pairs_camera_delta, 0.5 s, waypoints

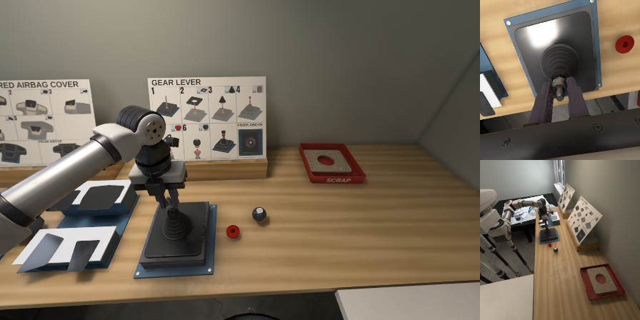R -181 110 510, 1 78 63, 100 -4 4, 21. Base. Camera 576, 0 -77 -63

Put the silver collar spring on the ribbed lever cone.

position x=+0 y=+9 z=+7 rotation rx=+0.1 ry=+0.0 rz=+0.0 grip=-5 | base forward=+0 left=+0 turn_left=+0.0
